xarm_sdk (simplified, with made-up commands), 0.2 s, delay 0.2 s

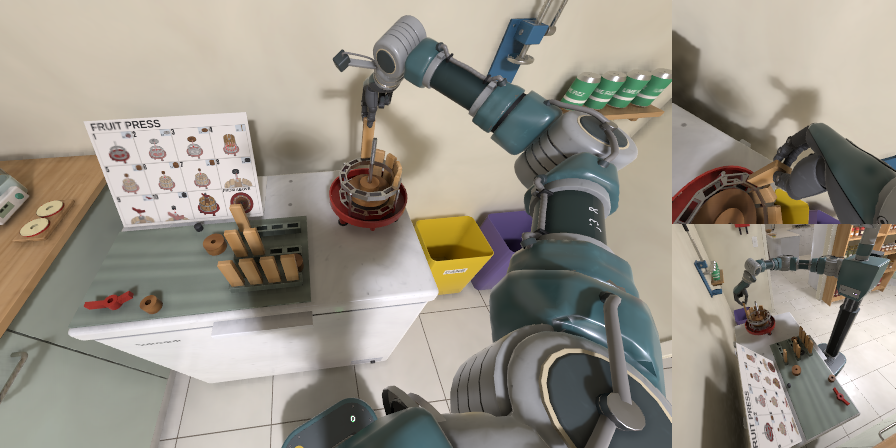R 647 -406 266, 3 1 -100, 92 -40 3, 7, tips 15 36 124, 24 57 126, 6 58 125, -9 40 61, -20 38 55. Base. Camera 122 -40 608, 56 -29 -77, -46 -89 0
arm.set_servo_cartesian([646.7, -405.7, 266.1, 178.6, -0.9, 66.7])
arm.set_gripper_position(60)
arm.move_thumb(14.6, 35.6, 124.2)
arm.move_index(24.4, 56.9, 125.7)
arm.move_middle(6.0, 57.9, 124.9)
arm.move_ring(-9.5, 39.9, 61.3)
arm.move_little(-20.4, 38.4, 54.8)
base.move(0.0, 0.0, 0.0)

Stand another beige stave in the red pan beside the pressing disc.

arm.set_servo_cartesian([646.9, -406.0, 247.1, 178.6, -1.0, 66.7])
arm.set_gripper_position(0)
arm.move_thumb(17.1, 52.9, 117.8)
arm.move_index(21.5, 47.4, 121.7)
arm.move_middle(5.4, 50.5, 121.5)
arm.move_ring(-9.7, 40.1, 61.3)
arm.move_little(-20.1, 38.3, 55.0)
base.move(0.0, 0.1, 0.0)
